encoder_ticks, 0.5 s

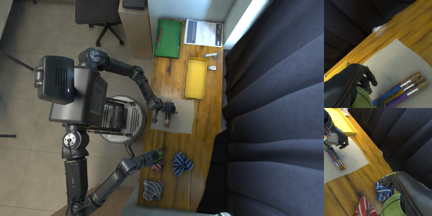R joints 93 80 -85 130 -104 64 -147, 410 -270 951, -1 0 -100, 94 34 -1, 96, tips 15 -12 123, 21 106 124, 4 106 125, -13 107 122, -28 104 102. L joints 39 9 -51 100 7 -94 51, 500 6 791, 1 1 -100, -100 1 -1, 17, tips 17 -24 106, 18 -69 108, 6 -44 72, -10 -40 62, -21 -39 57. Torso joints 353. Base. Camera 467 -190 1922, -2 20 -98, 100 8 0
3101,2957,1086,3523,867,2780,380,96,15,-12,123,21,106,124,4,106,125,-13,107,122,-28,104,102,2492,2147,1467,3185,2125,977,2627,17,17,-24,106,18,-69,108,6,-44,72,-10,-40,62,-21,-39,57,353,0,0,2048

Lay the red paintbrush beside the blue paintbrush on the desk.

3100,2958,1086,3523,866,2779,380,96,15,-12,123,21,106,124,4,106,125,-13,107,122,-28,104,102,2445,2318,1552,3344,2210,978,2583,29,15,-16,107,16,-78,108,6,-44,74,-10,-40,66,-21,-39,60,354,0,0,2048
